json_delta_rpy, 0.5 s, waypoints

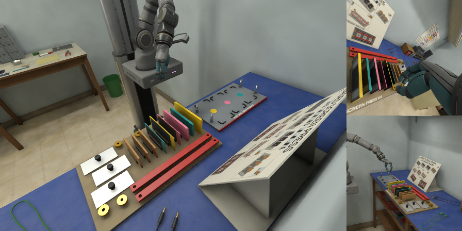R 442 -124 997, 5 -16 -99, 60 -78 16, 12, tips 13 27 104, 20 51 105, 5 52 105. Base. Camera 945 -419 1288, -64 41 -64, 60 80 -9

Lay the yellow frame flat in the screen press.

{"arm": {"position": {"x": 85.1, "y": 73.0, "z": -33.3}, "rotation": {"roll": -2.7, "pitch": -5.6, "yaw": -33.1}, "grip": 0.20, "thumb": {"thumb_x": -0.9, "thumb_y": -2.3, "thumb_z": 0.7}, "index": {"index_x": 0.0, "index_y": 2.4, "index_z": 0.7}, "middle": {"middle_x": 0.0, "middle_y": 1.7, "middle_z": 0.7}}, "base": {"forward": 0.0, "left": 0.1, "turn_left": 0.0}}
